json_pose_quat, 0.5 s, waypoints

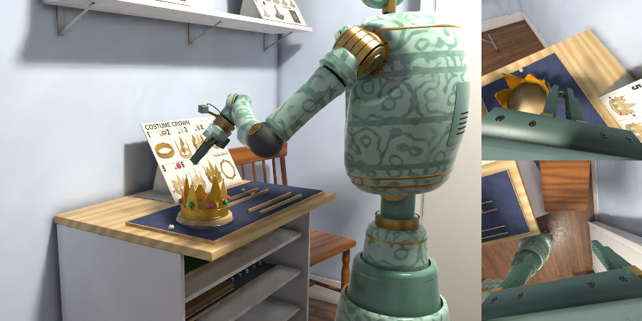R 351 -448 370, 0 0 -100, 0 -100 0, 110. L 544 264 182, 46 46 -76, 71 -71 0, 14. Base. Camera -398 1486 438, 53 -83 -17, -84 -54 0
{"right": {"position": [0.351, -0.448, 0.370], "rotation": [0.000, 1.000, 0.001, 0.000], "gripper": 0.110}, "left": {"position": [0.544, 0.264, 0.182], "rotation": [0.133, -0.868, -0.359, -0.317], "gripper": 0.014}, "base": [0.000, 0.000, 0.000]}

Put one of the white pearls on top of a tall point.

{"left": {"position": [0.482, 0.354, 0.193], "rotation": [0.169, -0.823, -0.446, -0.309], "gripper": 0.000}, "base": [0.000, 0.000, -0.001]}
